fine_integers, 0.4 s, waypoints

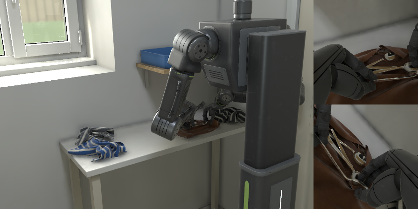R 429 -179 831, 7 1 -100, 99 7 7, 10, tips 13 29 104, 20 52 105, 5 52 104, -8 35 49, -18 33 45. L 438 -77 833, 7 -55 -83, -100 0 -9, 0, tips 13 -33 104, 22 -41 105, 4 -42 104, -11 -38 102, -23 -40 91. Base. Camera -828 902 1420, 82 -50 -29, -53 -85 -3
42938,-17926,83134,21058,22655,827,1047,1337,2878,10366,1982,5207,10480,523,5163,10448,-844,3518,4919,-1786,3312,4515,43808,-7701,83310,18997,-19407,6579,0,1331,-3279,10391,2169,-4053,10508,353,-4231,10403,-1076,-3849,10232,-2279,-3981,9130,0,0,0

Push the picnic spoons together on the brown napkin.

42964,-17924,83161,21139,22603,726,3208,1215,1428,10419,1949,5983,10587,573,5959,10540,-851,3403,5400,-1779,3287,5040,43802,-7694,83297,18984,-19425,6566,21,1566,-4869,9696,1668,-3026,10075,333,-3966,10327,-1076,-3841,10232,-2273,-3988,9130,-2,6,-3
